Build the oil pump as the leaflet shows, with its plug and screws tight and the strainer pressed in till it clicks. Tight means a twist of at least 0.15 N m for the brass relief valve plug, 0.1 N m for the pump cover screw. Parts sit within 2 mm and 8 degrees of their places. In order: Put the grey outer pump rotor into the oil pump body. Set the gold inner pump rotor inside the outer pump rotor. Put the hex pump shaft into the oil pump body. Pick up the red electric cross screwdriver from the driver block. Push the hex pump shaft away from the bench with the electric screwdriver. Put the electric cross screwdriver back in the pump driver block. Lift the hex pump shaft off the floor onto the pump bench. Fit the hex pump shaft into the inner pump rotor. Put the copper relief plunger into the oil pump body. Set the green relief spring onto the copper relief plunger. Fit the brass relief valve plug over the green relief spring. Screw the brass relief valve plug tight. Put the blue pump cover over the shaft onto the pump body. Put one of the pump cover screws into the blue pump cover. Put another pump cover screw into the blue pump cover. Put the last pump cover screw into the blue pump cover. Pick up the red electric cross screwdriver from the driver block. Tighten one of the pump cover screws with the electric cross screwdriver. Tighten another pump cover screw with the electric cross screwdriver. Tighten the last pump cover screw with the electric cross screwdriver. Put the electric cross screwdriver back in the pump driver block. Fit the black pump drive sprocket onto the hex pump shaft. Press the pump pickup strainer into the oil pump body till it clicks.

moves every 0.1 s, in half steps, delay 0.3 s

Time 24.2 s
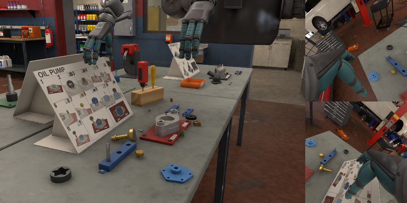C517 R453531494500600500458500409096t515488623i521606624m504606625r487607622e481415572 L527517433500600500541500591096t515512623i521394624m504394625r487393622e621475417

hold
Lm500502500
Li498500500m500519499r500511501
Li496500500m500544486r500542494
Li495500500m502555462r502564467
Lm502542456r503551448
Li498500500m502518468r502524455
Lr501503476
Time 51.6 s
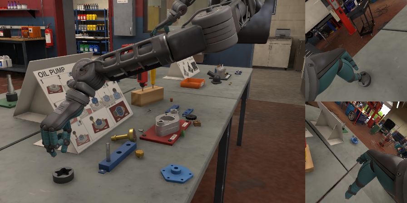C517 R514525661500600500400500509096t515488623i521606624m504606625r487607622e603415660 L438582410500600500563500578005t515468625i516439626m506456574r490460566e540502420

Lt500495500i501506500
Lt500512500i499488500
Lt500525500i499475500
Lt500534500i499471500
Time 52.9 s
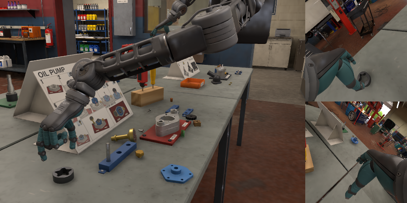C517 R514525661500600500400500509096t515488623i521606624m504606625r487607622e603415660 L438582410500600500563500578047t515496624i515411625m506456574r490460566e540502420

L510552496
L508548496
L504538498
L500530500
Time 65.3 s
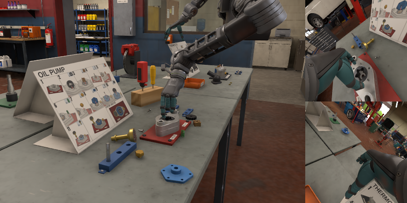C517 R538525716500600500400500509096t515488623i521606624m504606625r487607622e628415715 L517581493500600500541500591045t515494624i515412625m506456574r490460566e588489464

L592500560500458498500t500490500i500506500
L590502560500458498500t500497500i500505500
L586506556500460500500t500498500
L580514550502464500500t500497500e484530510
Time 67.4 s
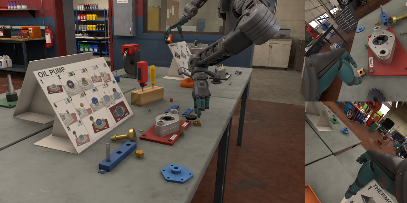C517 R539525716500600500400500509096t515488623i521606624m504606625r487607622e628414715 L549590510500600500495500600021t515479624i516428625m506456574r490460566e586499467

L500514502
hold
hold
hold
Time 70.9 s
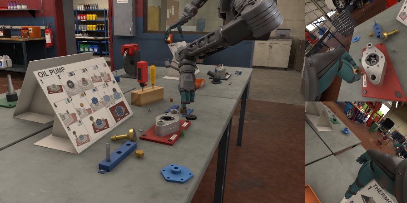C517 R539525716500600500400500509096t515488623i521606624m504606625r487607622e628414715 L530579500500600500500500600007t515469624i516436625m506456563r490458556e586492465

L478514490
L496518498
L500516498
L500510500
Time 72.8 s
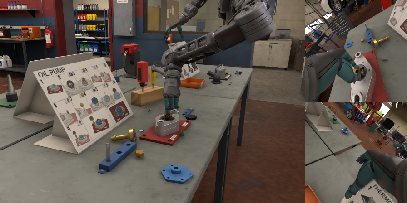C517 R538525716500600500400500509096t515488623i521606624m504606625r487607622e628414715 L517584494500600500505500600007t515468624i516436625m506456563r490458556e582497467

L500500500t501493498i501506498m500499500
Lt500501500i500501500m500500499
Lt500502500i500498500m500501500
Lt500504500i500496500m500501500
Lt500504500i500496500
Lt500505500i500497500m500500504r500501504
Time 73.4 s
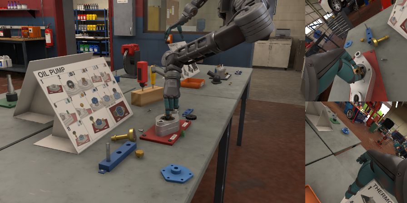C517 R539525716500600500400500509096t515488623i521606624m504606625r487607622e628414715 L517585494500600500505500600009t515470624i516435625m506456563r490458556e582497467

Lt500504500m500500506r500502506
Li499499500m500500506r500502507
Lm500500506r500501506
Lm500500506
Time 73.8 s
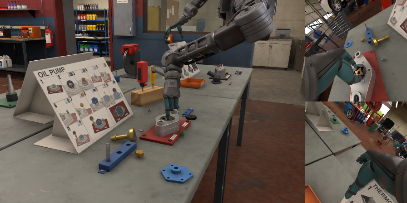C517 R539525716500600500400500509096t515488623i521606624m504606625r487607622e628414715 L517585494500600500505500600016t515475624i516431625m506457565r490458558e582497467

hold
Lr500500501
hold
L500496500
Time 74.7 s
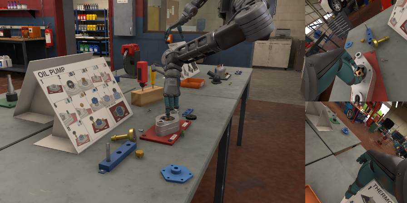C517 R539525716500600500400500509096t515488623i521606624m504606625r487607622e628414715 L517582494500600500505500600018t515476624i515430625m506457574r490460566e582497467

L438486404500538500500t500497500i500503500
L436486400498538500500t500497499i500504499
L436486398498538500500t500499500i499501500
L436486400500540502500t500497499i500504499
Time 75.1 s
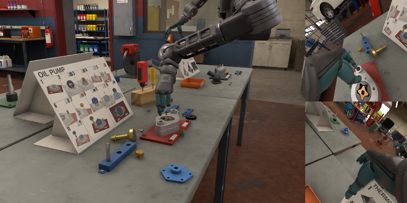C517 R538525716500600500400500509096t515488623i521606624m504606625r487607622e628414715 L508577481500600500522500597014t515474624i515432625m506457574r490460566e586491465

L436486398500540502500t501492498i501508498m500500497r500500497
L436488398500538502500t500499500i500501500m500499500r500499500
L434488400500538502500t501496500i501504500m500500499r500500499
L434486400500538502500t500503501i500497501m500500502r500500502e472514508
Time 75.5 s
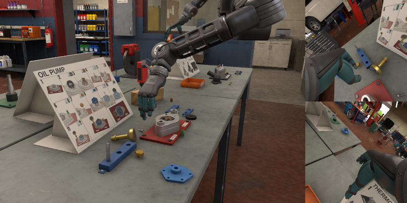C517 R538525716500600500400500509096t515488623i521606624m504606625r487607622e628414715 L497575463501600500545500589011t515472624i515434625m506457574r490460566e588487464

L436488400500538502500t500504501i500496501
L440488408500536502500i499495501
L450494424498530500500
L466504450498520502500
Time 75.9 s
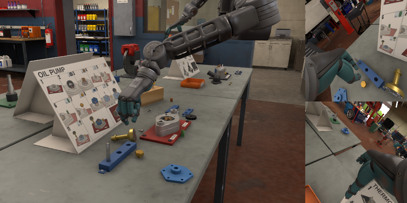C517 R539525716500600500400500508096t515488623i521606624m504606625r487607622e628414715 L482572440500600500569500572006t516469623i516438625m506457573r490460565e585489465

L482516476500510502500
L496516492
hold
L500502500498500500500
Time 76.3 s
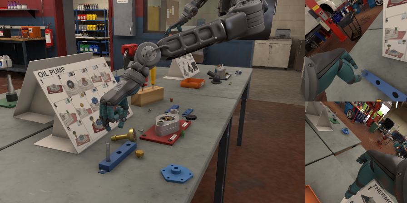C517 R538525716500600500400500509096t515488623i521606624m504606625r487607622e628415716 L474570427500600500581500559012t515472624i515434625m506457574r490460566e576494469

hold
hold
hold
L490508496
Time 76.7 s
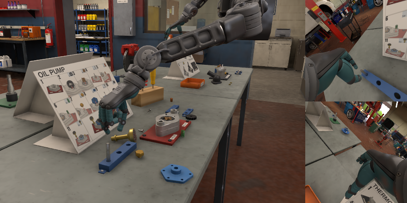C517 R538525716500600500400500508096t515488623i521606624m504606625r487607622e628415716 L473573426500600500582500558012t515472624i515434625m506457574r490460566e575496470

L482518492502502500500
L476530492
L478536490500504500500
L486538494
L494534498
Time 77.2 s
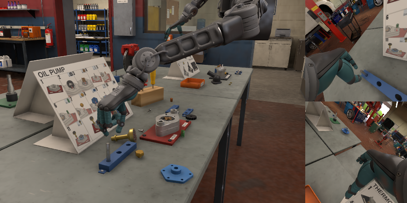C517 R539525716500600500400500509096t515488623i521606624m504606625r487607622e628415716 L471574426500600500582500558012t515472624i515434625m506457574r490460566e572498471

L500526498
L500518498
hold
L500504500
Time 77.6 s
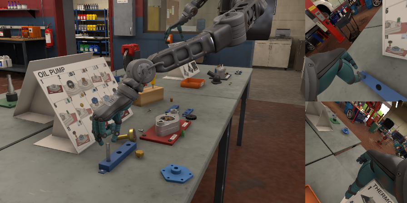C517 R538525716500600500400500509096t515488623i521606624m504606625r487607622e628415716 L468581425500600501583500556012t515472624i515434625m506457574r490460566e565503477

hold
Lt500496500i500505500
hold
Lt500496500i500505500
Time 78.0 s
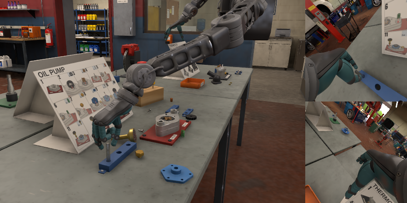C517 R538525716500600500400500509096t515488623i521606624m504606625r487607622e628415716 L468584425500600500583500556012t515472624i515434625m506457574r490460566e564505478

Lt500497500i501505500
Lt500497500i501505500
Lt500497500i501505500
Lt499497500i500505500
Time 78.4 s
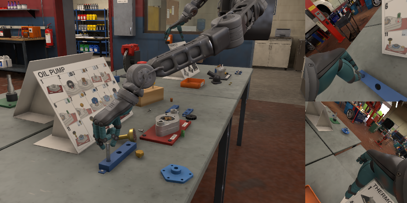C517 R538525716500600500400500509096t515488623i521606624m504606625r487607622e628415716 L468584424500600500583500556006t515469624i515438625m506457574r490460566e564505478

Lt499496500
Lt500495499i500506498r500500499
Lt501489496i502512495m500500497r500500497
Lt502484494i503517493
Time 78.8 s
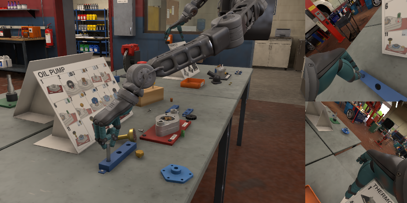C517 R538525716500600500400500509096t515488623i521606624m504606625r487607622e628415716 L468584424500600500583500556001t515466624i516443626m506457574r490460566e564505478

Lm500500497r500500497
Lt502483494i503517493m500500497r500500497
Lm500500497
Lm500500497r500500497
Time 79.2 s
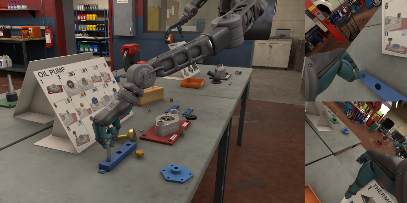C517 R539525716500600500400500509096t515488623i521606624m504606625r487607622e628415716 L468584424500600500583500556000t515465624i516445625m506457572r490460564e564505478

hold
L500492500m500500497r500499497
L500482500
L500462500
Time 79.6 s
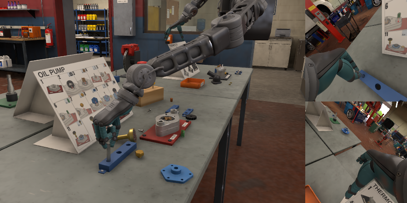C517 R538525716500600500400500509096t515488623i521606624m504606625r487607622e628415716 L468584424500600500583500556000t515465624i516445625m507456568r490460560e564505478

L500442500t503483494m500500497r500499498
L504424504502504498500
L510414516504510496500
L526428538504526492500i503516493m500499499r500499499
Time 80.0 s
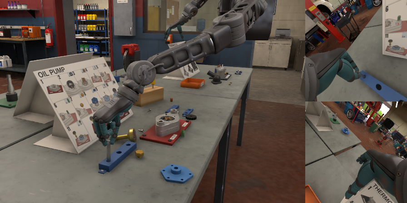C517 R539525716500600500400500509096t515488623i521606624m504606625r487607622e628415716 L468581425500600500583500556000t515465624i516445625m507456566r490459558e565503476

L544460568506546486500
L560490590508562480500
L564500600508568478500
L564500602506570480500
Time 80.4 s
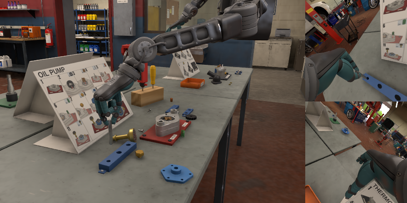C517 R538525716500600500400500509096t515488623i521606624m504606625r487607622e628415716 L471565428502600501587497549000t515465624i516445625m507456563r490458556e574495470

L566500602502570482500
L568502604500570486500
L570502604502570494500
L570502604504570504500
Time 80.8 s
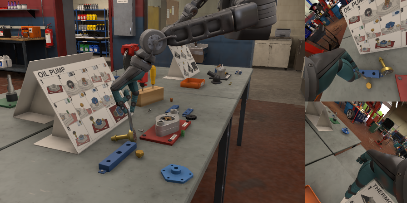C517 R539525716500600500400500509096t515488623i521606624m504606625r487607622e628415716 L483563446516599501598484507000t515465624i516445625m507455563r490457555e584488465

L572502602508570512500
L572502602512570514500e546464494
L572502600516568514500
L564502592518564514500
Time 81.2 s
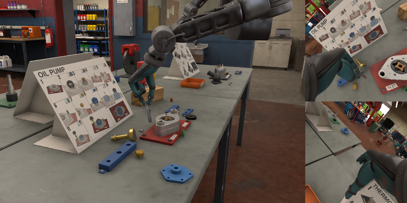C517 R538525716500600500400500509096t515488623i521606624m504606625r487607622e628415716 L497563467518598491590480461000t515465624i516445625m507455563r490457555e593479463

L558506578516556510500
L540512556512542508500
L522520532508524504500
L508522514
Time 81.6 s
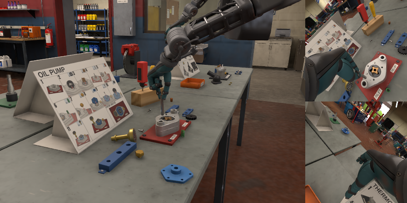C517 R539525716500600500400500509096t515488623i521606624m504606625r487607622e627414715 L511563486505600495564493424000t515465624i516445625m507455563r490457555e601473462

L502518504
L500512500
L500508498
hold
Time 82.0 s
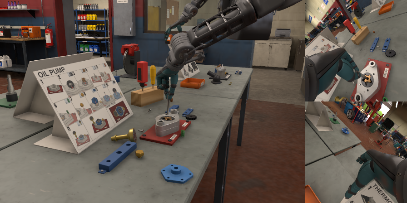C517 R539525716500600500400500509096t515488623i521606624m504606625r487607622e628414715 L516566495500600500548500412000t515465624i516445625m507455563r490457555e602473462

L500502500
hold
hold
hold
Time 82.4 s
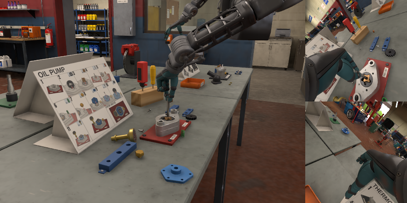C517 R538525716500600500400500509096t515488623i521606624m504606625r487607622e628414715 L516568494500600500548500412000t515465624i516445625m507455563r490457555e601474462

L500502500
L500506500
L500510500
L500512500
L500512500
L500512498
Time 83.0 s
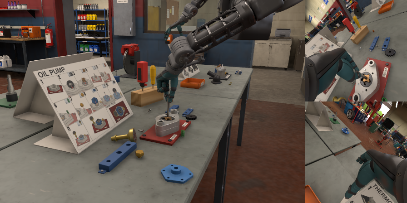C517 R539525716500600500400500509096t515488623i521606624m504606625r487607622e628414715 L516569495500600500548500412000t515465624i516445625m507455563r490457555e601474462

L500512498
L500500500
hold
hold
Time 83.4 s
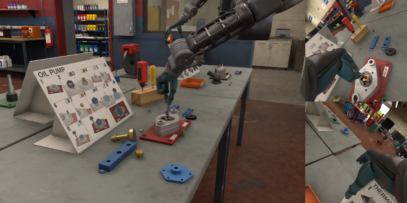C517 R538525716500600500400500508096t515488623i521606624m504606625r487607622e628414715 L516571495500600500548500412000t515465624i516445625m507455563r490457555e600475462

hold
hold
hold
hold
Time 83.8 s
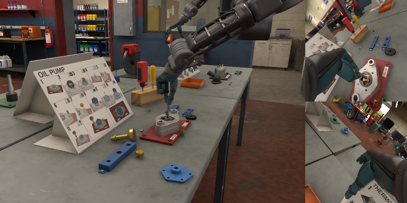C517 R538525716500600500400500509096t515488623i521606624m504606625r487607622e628414715 L516571495500600500548500412000t515465624i516445625m507455563r490457555e600475462

L502500498500494500500
L502500498500484500500
L502502500500478500500t504483494i503515494
L502502502500478500500
L502502502500484500500
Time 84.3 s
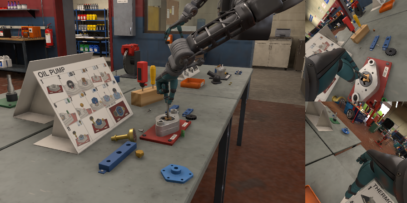C517 R538525716500600500400500509096t515488623i521606624m504606625r487607622e628414715 L516571494500600500550500414000t515465624i516445625m507455563r490457555e600475462

L502500502500490500500
L500500500
L498502500500502500500
L496502500500510500500
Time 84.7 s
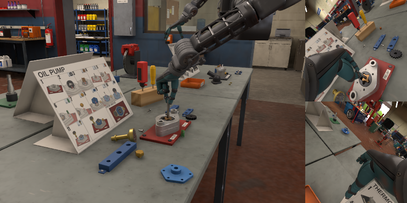C517 R538525716500600500400500509096t515488623i521606624m504606625r487607622e628414715 L516571495500600500561500421000t516465624i519445625m507455563r490457555e602472462

L498500500500516500500
L500500498500520500500
L500502498500522500500
L500502498500524500500
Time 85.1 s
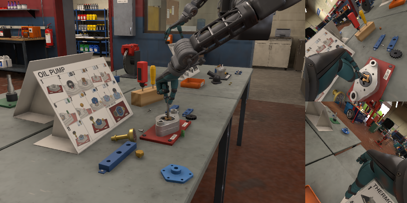C517 R538525716500600500400500509096t515488623i521606624m504606625r487607622e628414715 L516571495500600500560500420000t516464624i519445625m507455563r490457555e602473462

L502502500500526500500
L504500500498524500500
L502500502500520500500t504483494i500516494
L500502502500516500500
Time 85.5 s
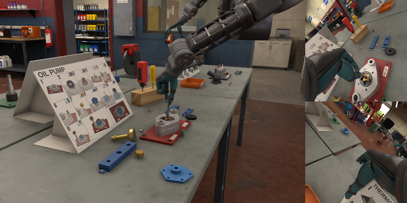C517 R538525716500600500400500509096t515488623i521606624m504606625r487607622e628414715 L516571494500600500548500412000t516464624i519445625m507455563r490457555e600475462

L500502502500510500500
L500502502
L498502500500498500500
L498500498500490500500
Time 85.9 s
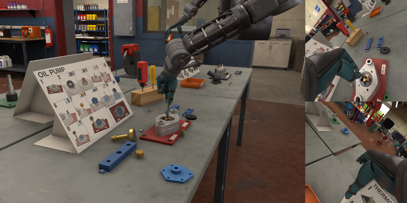C517 R538525716500600500400500509096t515488623i521606624m504606625r487607622e628414715 L516571495500600500533500406000t517465624i516445626m507455563r490457555e598477462

L500502498500484498500
L502502498500480498500
L502502500500478500500
L502502500500482500500
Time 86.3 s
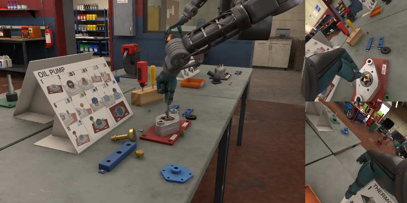C517 R538525716500600500400500509096t515488623i521606624m504606625r487607622e628414715 L516570494500600500536500407000t518464624i516445626m507455563r490457555e598477462

hold
hold
Lt501483494
L500504500
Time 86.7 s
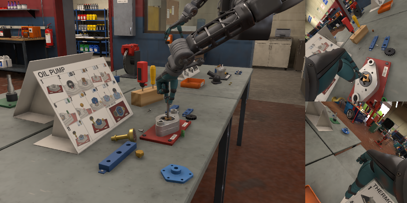C517 R539525716500600500400500509096t515488623i521606624m504606625r487607622e628414715 L516571494501600500548500412000t518464624i516445626m507455563r490457555e600475462

L500508500
L500514500
L502518500
L502500502
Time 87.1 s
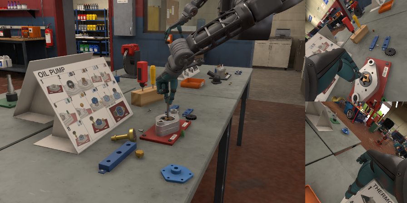C517 R538525716500600500400500509096t515488623i521606624m504606625r487607622e628414715 L516571495501600500548500412000t517464624i516445626m507455563r490457555e600475462

L500490502
hold
Lt499484494i503517493
hold
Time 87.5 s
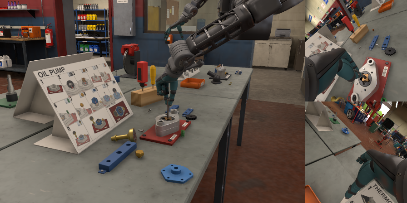C517 R538525716500600500400500509096t515488623i521606624m504606625r487607622e628414715 L516571495501600500548500412000t518464624i516445626m507455563r490457555e599475462

hold
L502490498
L502482498
L500484498
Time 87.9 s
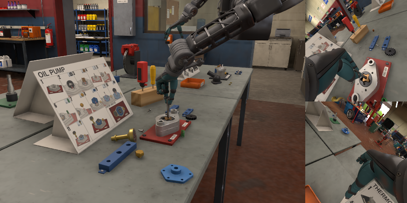C517 R539525716500600500400500509096t515488623i521606624m504606625r487607622e627414715 L516571495501600500548500412000t517464624i516445626m507455563r490457555e600475462

L500492500
hold
hold
hold
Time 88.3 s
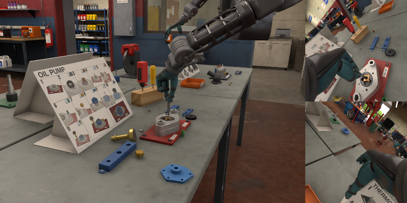C517 R539525716500600500400500509096t515488623i521606624m504606625r487607622e627414715 L516568494501600500548500412000t517464624i516445626m507455563r490457555e601474462

hold
hold
L500502502
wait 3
L500500500500500502500t499485494i503518492
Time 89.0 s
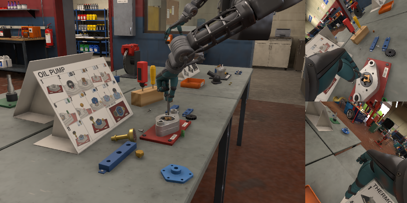C517 R539525716500600500400500509096t515488623i521606624m504606625r487607622e628414715 L516568495501600500548500412000t517464624i516445626m507455563r490457555e601474462

L502500500502500506500
L504502498504500510500
L504504496504500512500
L502506496504500512500
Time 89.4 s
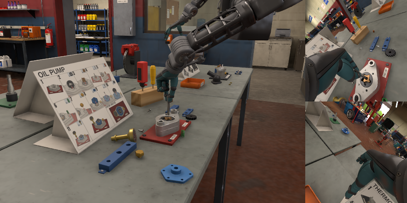C517 R538525716500600500400500509096t515488623i521606624m504606625r487607622e628414715 L516569495500600500548500412000t516464624i516445626m507455563r490457555e601474462

L502508498
L500510500
L500512500
L500512500
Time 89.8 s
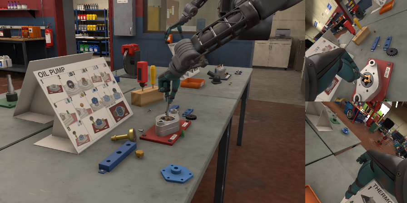C517 R539525716500600500400500509096t515488623i521606624m504606625r487607622e628414715 L517569494492600503548507412000t514465624i516446625m507455563r490457555e603473462

L500512500t502483494i503516493
L500512500
L500514500
L500500500
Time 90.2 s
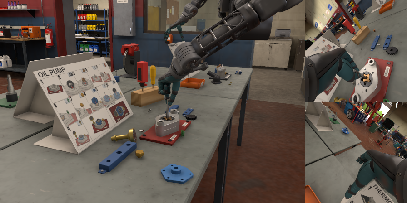C517 R539525716500600500400500509096t515488623i521606624m504606625r487607622e628414715 L517572494492600503548507412000t514465624i516446625m507455563r490457555e602473462

L502498502
hold
hold
hold
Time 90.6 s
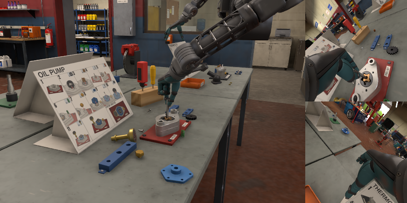C517 R538525716500600500400500508096t515488623i521606624m504606625r487607622e628414715 L516572494492600503548507412000t514464624i516445625m507455563r490457555e601474462

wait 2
L502500498500492500500
L502502498500484500500
L502502500500478500500t504483495
L502502500500480500500
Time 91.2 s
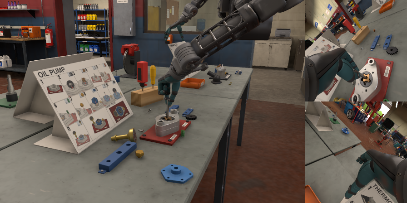C517 R539525716500600500400500509096t515488623i521606624m504606625r487607622e627414715 L517572494492600503548507412000t514465624i516445625m507455563r490457555e602474462

L502502502500484500500
L500502502500490500500
hold
L498502500500502500500
